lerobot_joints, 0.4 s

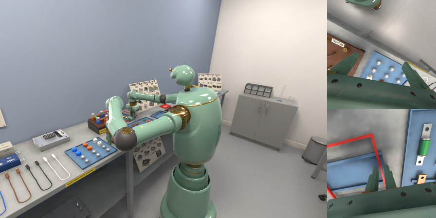R joints 83 18 -63 71 109 -127 5, 613 -132 26, 0 0 -100, -100 9 0, 15. L joints 101 72 -78 121 137 -122 92, 433 331 123, 1 0 -100, -1 100 0, 110. Torso joints 225. Base. Camera -80 966 627, 32 -87 -37, -93 -37 7
{"right_j1.pos": 82.6, "right_j2.pos": 18.3, "right_j3.pos": -62.7, "right_j4.pos": 70.7, "right_j5.pos": 109.0, "right_j6.pos": -126.7, "right_j7.pos": 4.9, "right_grip.pos": 14, "left_j1.pos": 101.4, "left_j2.pos": 71.9, "left_j3.pos": -78.2, "left_j4.pos": 121.5, "left_j5.pos": 136.8, "left_j6.pos": -122.2, "left_j7.pos": 92.4, "left_grip.pos": 100, "t1.pos": 225.3, "forward.pos": 0.0, "left.pos": 0.0, "turn_left.pos": 0.0}

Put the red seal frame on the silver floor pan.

{"right_j1.pos": 82.6, "right_j2.pos": 18.2, "right_j3.pos": -62.7, "right_j4.pos": 70.3, "right_j5.pos": 108.9, "right_j6.pos": -126.6, "right_j7.pos": 4.6, "right_grip.pos": 0, "left_j1.pos": 101.3, "left_j2.pos": 71.9, "left_j3.pos": -78.2, "left_j4.pos": 121.5, "left_j5.pos": 136.8, "left_j6.pos": -122.2, "left_j7.pos": 92.3, "left_grip.pos": 100, "t1.pos": 225.3, "forward.pos": 0.0, "left.pos": -0.1, "turn_left.pos": 0.0}
